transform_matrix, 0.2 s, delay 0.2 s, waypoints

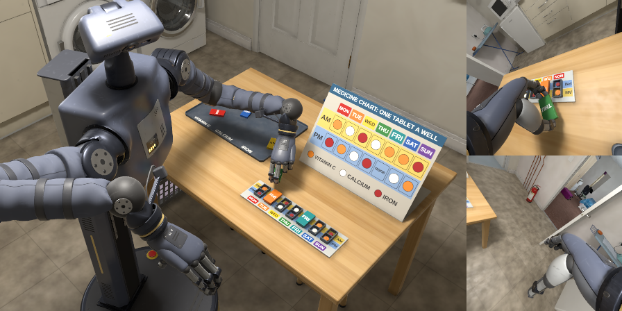R 383 -379 390, 0 0 -100, 100 0 0, 96, tips 15 -12 123, 21 106 124, 4 106 125, -13 107 122, -28 104 102. L 400 288 61, 0 1 -100, -6 100 1, 54, tips 15 -11 124, 24 -80 125, 7 -80 125, -10 -42 56, -22 -42 51. Base. Camera 661 -912 1236, -24 70 -67, 95 33 0
right matrix: 0.001 1.000 0.000 0.383 1.000 -0.001 -0.001 -0.379 -0.001 0.000 -1.000 0.390; gripper: 0.096; thumb: 0.015 -0.012 0.123; index: 0.021 0.106 0.124; middle: 0.004 0.106 0.125; ring: -0.013 0.107 0.122; little: -0.028 0.104 0.102
left matrix: -0.998 -0.062 -0.005 0.400 -0.062 0.998 0.008 0.288 0.004 0.008 -1.000 0.061; gripper: 0.054; thumb: 0.015 -0.011 0.124; index: 0.024 -0.080 0.125; middle: 0.007 -0.080 0.125; ring: -0.010 -0.042 0.056; little: -0.022 -0.042 0.051
base: 0.000 0.000 0.000

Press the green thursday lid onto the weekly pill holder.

right matrix: 0.001 1.000 -0.001 0.383 1.000 -0.001 0.001 -0.379 0.001 -0.001 -1.000 0.390
left matrix: -0.948 0.318 0.001 0.470 0.318 0.948 0.002 0.207 0.000 0.002 -1.000 0.051; gripper: 0.039; thumb: 0.017 -0.039 0.119; index: 0.023 -0.065 0.123; middle: 0.006 -0.067 0.122; little: -0.021 -0.041 0.051
base: 0.000 0.000 0.001
